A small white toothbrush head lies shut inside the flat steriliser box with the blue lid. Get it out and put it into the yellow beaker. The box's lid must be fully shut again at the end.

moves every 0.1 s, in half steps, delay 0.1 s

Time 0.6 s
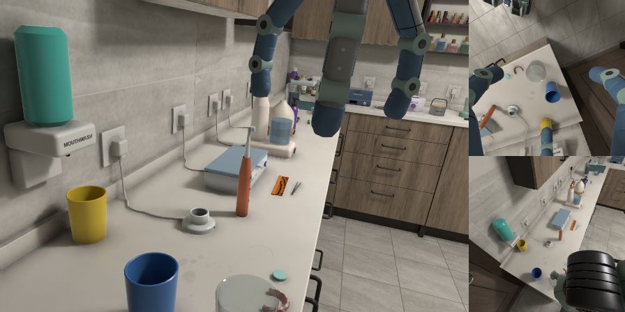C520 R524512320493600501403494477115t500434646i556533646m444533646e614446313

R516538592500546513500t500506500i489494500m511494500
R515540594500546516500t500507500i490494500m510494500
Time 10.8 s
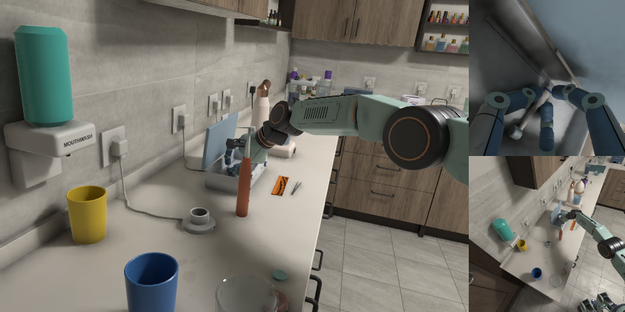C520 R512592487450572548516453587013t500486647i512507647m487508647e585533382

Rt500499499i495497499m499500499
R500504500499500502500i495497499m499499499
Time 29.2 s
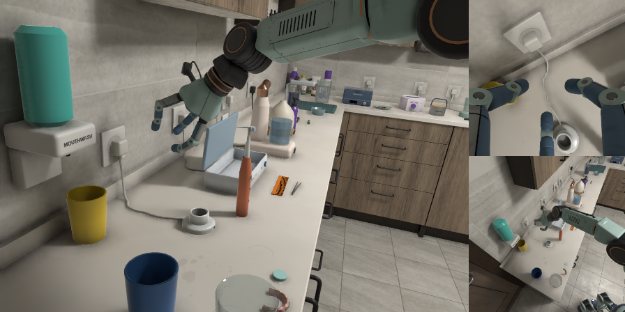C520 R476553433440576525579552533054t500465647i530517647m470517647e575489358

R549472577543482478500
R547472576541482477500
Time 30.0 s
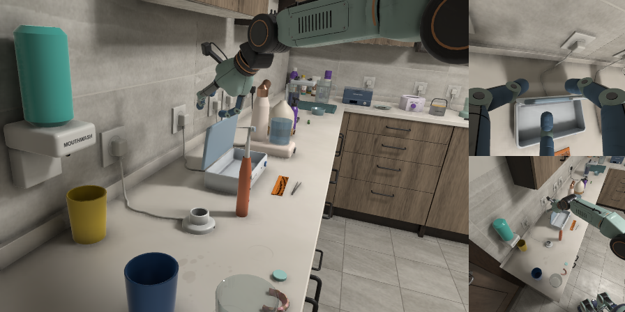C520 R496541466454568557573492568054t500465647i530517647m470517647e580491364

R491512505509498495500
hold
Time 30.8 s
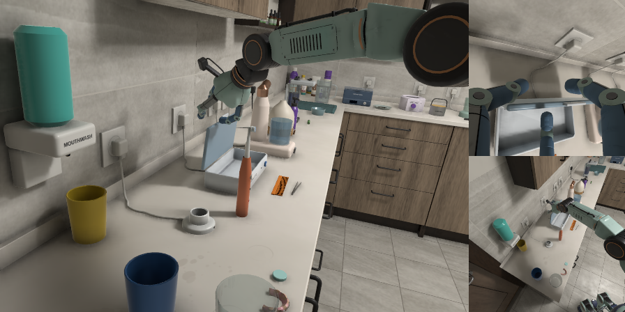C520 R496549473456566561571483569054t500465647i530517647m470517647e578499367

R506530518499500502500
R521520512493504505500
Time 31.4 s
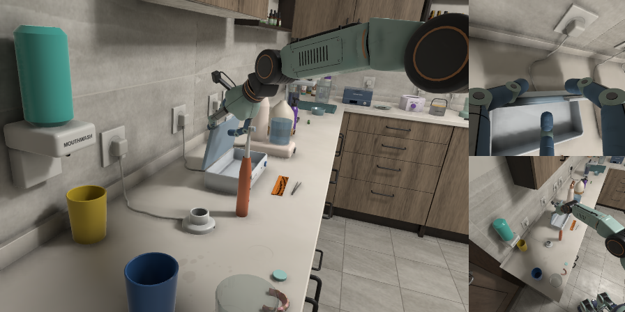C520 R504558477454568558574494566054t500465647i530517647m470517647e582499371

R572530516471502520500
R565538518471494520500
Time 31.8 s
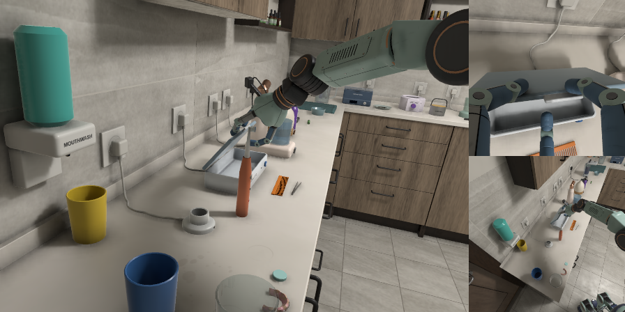C520 R520564480445571544574518564054t500465647i530517647m470517647e592499376

R532544508483482512500
R523542503488486508500
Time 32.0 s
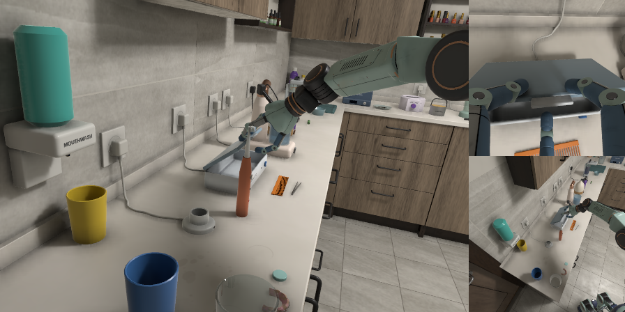C520 R525569481438570534569529567054t500465647i530517647m470517647e596506381

R514536501492490504500
R507530501496494502500
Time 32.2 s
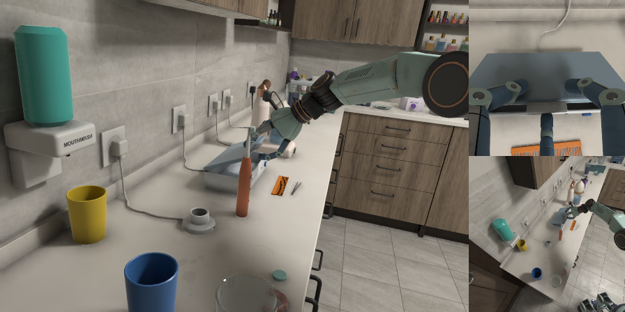C520 R528574482434570527564534569054t500465647i530517647m470517647e599512384

R503524500
R501516498
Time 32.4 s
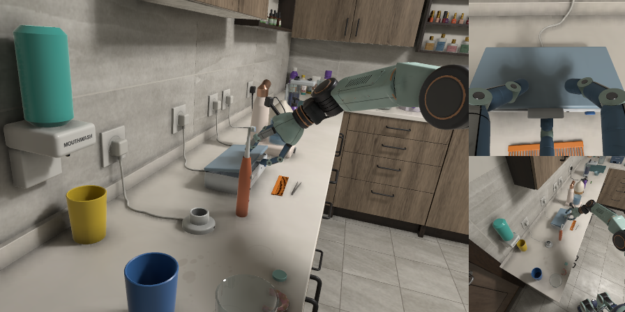C520 R529577482433570524562536570054t500465647i530517647m470517647e599517386

R500510500
R500508500
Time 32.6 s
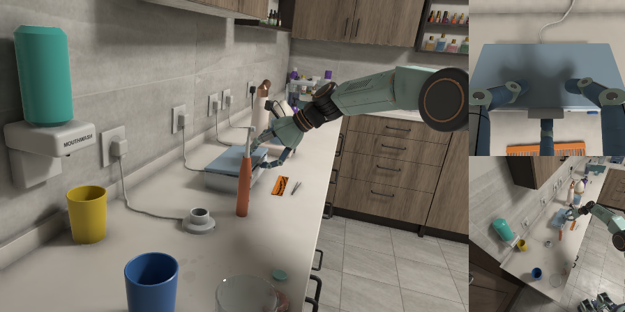C520 R529579481432569524562536570054t500465647i530517647m470517647e599517386

R500506500
hold
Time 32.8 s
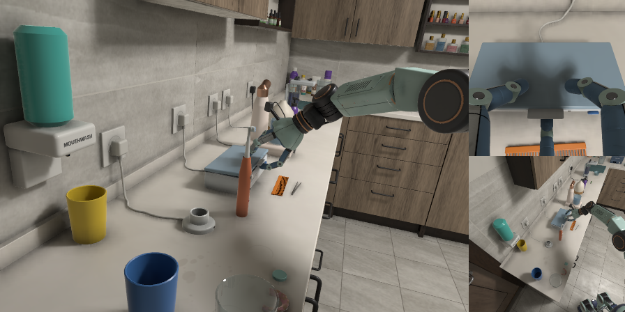C520 R529580482432570524562536570054t500465647i530517647m470517647e599518386

R500504500
hold
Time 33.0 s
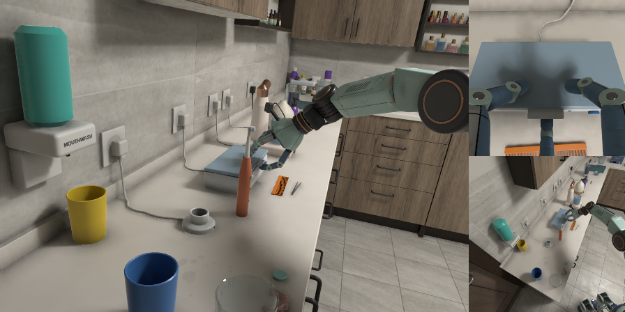C520 R529581482432570524562536570054t500465647i530517647m470517647e599518386

R499504502
R500504500
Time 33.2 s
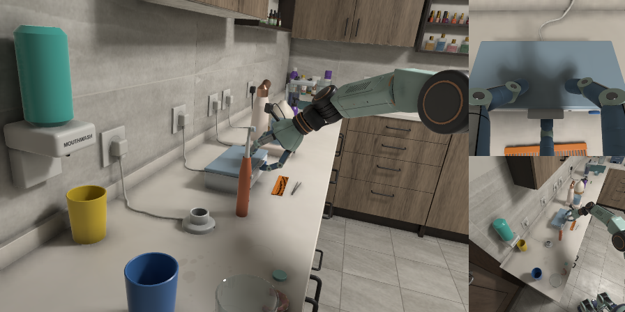C520 R529581482432570524562536570054t500465647i530517647m470517647e599518386

R500504500
R500504500
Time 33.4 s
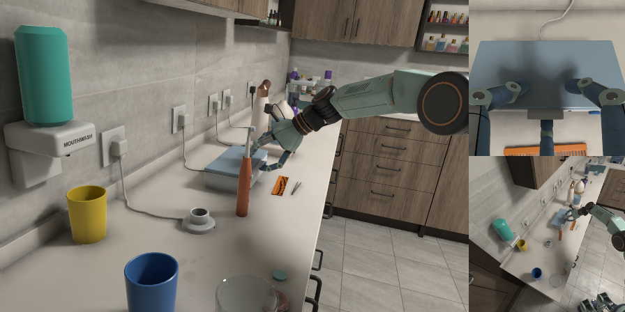C520 R529582482432570524562536570054t500465647i530517647m470517647e599519386

R500506500
R500506500
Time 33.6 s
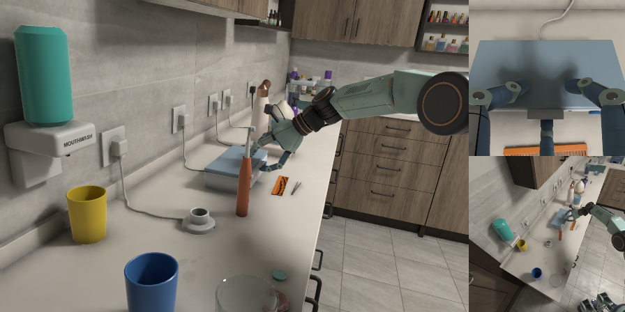C520 R529582482432570524562536570054t500465647i530517647m470517647e599519386

R500508500
R500510500
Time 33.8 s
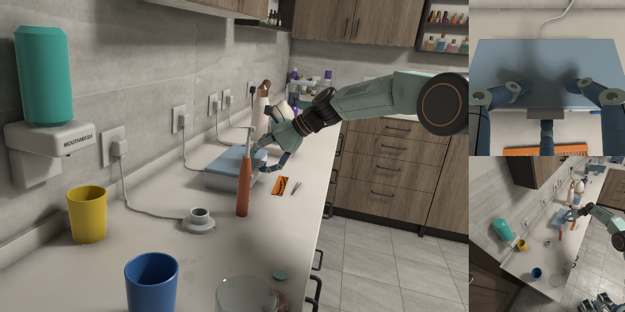C520 R529583482432570524562536570054t500465647i530517647m470517647e599519386

R499510502
R499510502
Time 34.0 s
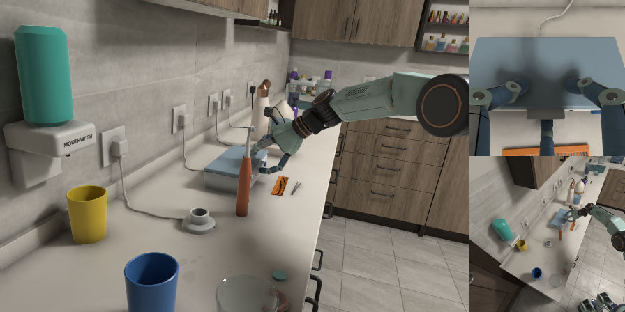C520 R529584482432570524562536570054t500465647i530517647m470517647e599520386

R498510499
hold
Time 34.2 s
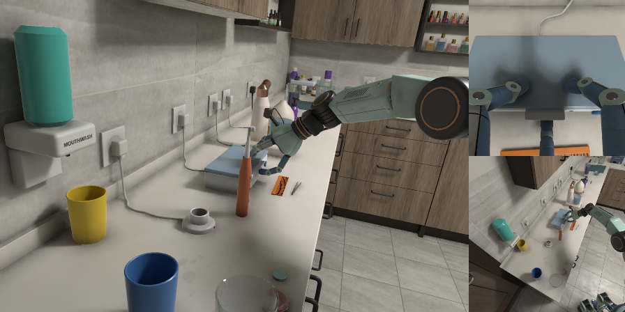C520 R529585482432569525562536570054t500465647i531517646m470517647e599521387

hold
hold
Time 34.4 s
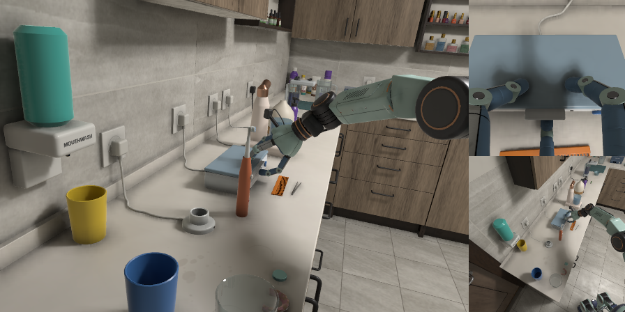C520 R529585482432569525562536570055t500465647i532516646m470517647e599521386

R515500494t500491500i506506500m493504500
R534494486t500489500i507507500
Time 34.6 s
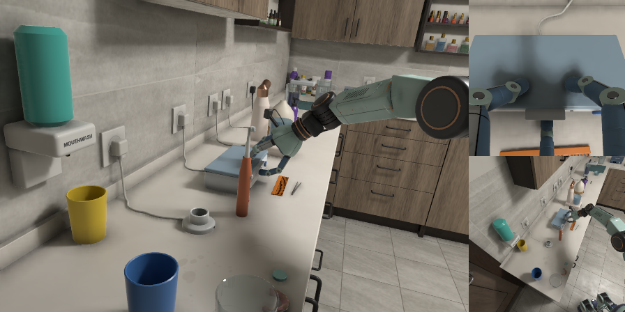C520 R529585482432569525562536570055t500465647i532517646m470517647e599521386

R548474482t500492500i507507500
R555456479t500498500i502502500
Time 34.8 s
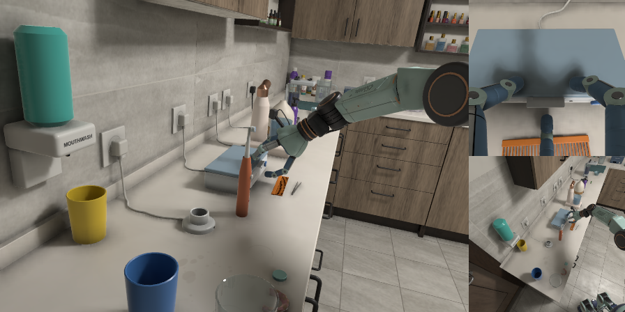C520 R535583479432569525562536570071t500456647i538523646m464521647e602511385

R555444479t500501500i500499500
R553438481
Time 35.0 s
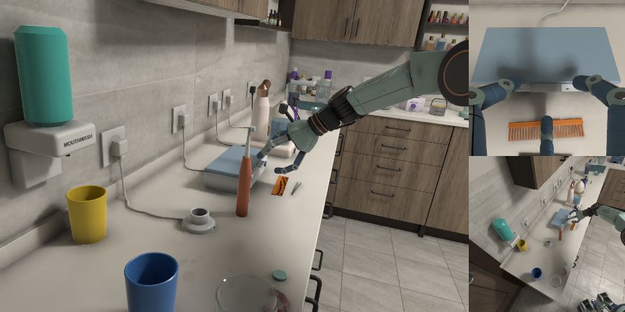C520 R540578478432569525562536570072t500456647i538523647m463521647e604506384

R546444483t500501500
R537452486
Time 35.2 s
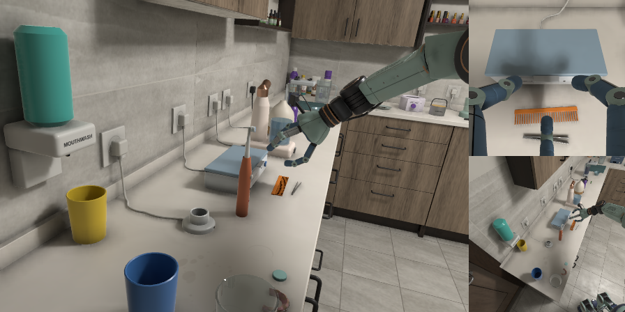C520 R545572476432569525562536570071t500456647i538522647m463521647e607498382

R529466490
R519476492
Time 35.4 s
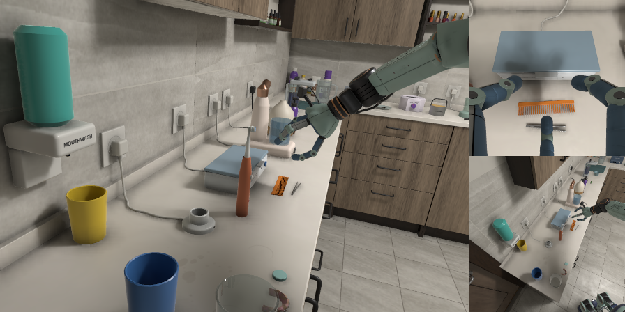C520 R549567474432569525562536570071t500457647i538522647m463521647e609493380

R510486497
hold
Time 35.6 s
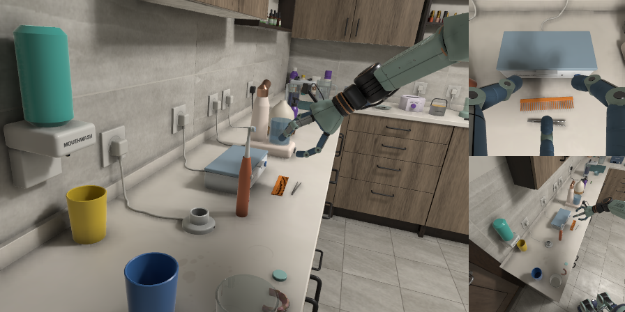C520 R551565473432570525562536570071t500457647i538522647m463521647e611490379

hold
hold
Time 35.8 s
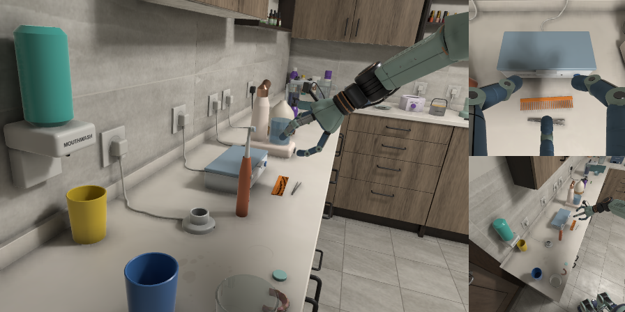C520 R551564474433570524562536570071t500457647i538522647m463521647e611490378

hold
hold
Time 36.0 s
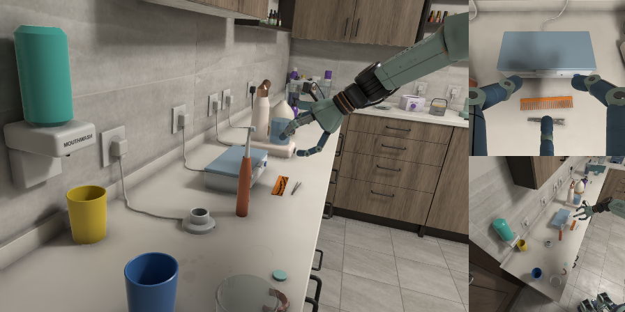C520 R551564474433570524562536570071t500457647i538522647m463521647e611490379

hold
hold
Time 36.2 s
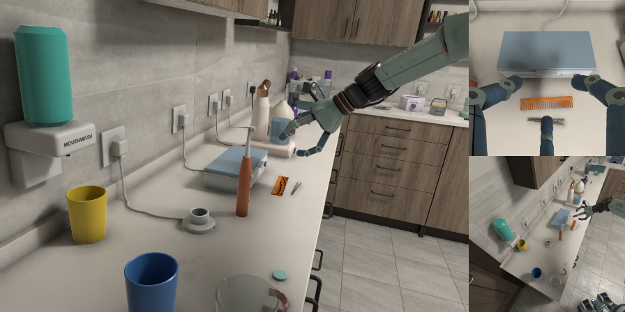C520 R551564474433570524562536570071t500457647i538522647m463521647e611490379

hold
hold
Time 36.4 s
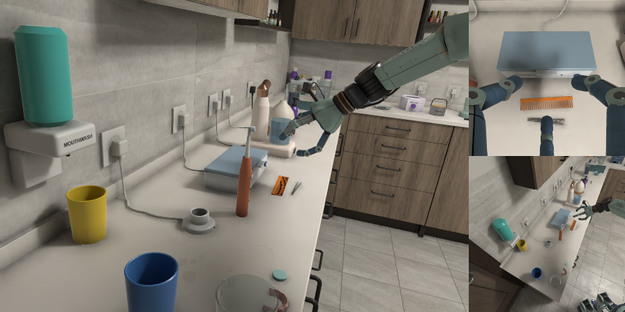C520 R551564474433570524562536570071t500457647i538522647m463521647e611490379

done
